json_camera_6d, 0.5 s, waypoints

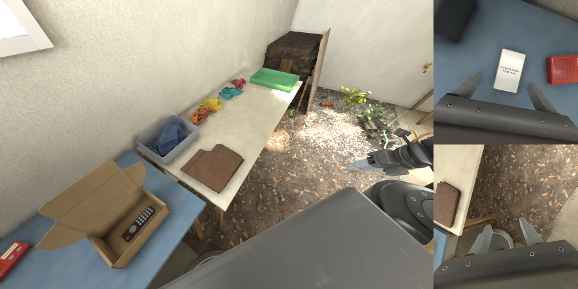R 530 85 538, -19 37 91, 98 15 14, 59. L -827 554 404, -29 51 81, 50 -64 58, 96. Base. Camera 1522, 0 -68 -74
{"right": {"position": [0.530, 0.085, 0.538], "rotation": [0.080, -0.918, 0.388, 0.979, 0.145, 0.143], "gripper": 0.059}, "left": {"position": [-0.827, 0.554, 0.404], "rotation": [-0.817, -0.574, 0.065, 0.497, -0.642, 0.584], "gripper": 0.096}, "base": [0.000, 0.000, 0.000]}

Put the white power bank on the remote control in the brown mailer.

{"right": {"position": [0.530, 0.085, 0.538], "rotation": [0.079, -0.918, 0.388, 0.979, 0.145, 0.143], "gripper": 0.059}, "left": {"position": [-0.842, 0.558, 0.430], "rotation": [-0.806, -0.586, 0.079, 0.515, -0.630, 0.582], "gripper": 0.084}, "base": [0.000, 0.000, 0.000]}
